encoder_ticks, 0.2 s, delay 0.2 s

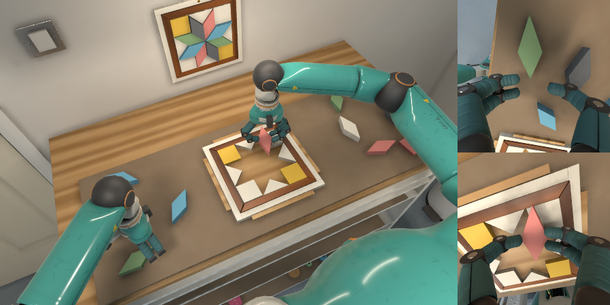R joints 114 36 -66 79 -89 99 -8, 542 -8 55, -1 0 -100, -24 -97 0, 31, tips 0 -25 130, 12 23 131, -12 24 131. L joints 123 111 -94 125 -76 84 55, 386 383 55, 1 0 -100, 96 29 1, 40, tips 0 29 130, 12 -28 131, -12 -28 130. Torso joints 391. Base. Camera 42 270 778, 56 -18 -81, -39 -92 -6
3344,2462,1296,2950,1039,3172,1958,31,0,-25,130,12,23,131,-12,24,131,3443,3316,983,3471,1180,3002,2675,40,0,29,130,12,-28,131,-12,-28,130,391,0,0,2048

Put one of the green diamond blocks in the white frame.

3352,2429,1292,2938,1037,3168,2072,17,0,-15,125,12,16,128,-12,15,128,3484,3390,921,3457,1171,3020,2611,40,0,29,130,12,-28,131,-12,-28,130,391,0,0,2048
